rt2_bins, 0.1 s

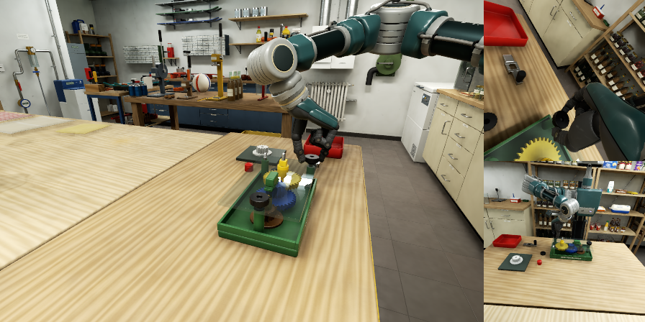R 439 -208 90, 0 1 -100, -84 -55 0, 16, tips 17 27 124, 15 71 126, 7 45 63, -10 43 56, -22 41 51. Base. Camera 384 331 290, 35 -86 -37, -93 -38 -1

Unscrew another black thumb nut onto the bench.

0 128 128 128 128 128 128 198 127 125 128 128 131 128 128 128 131 128 128 131 128 128 130 128 128 128
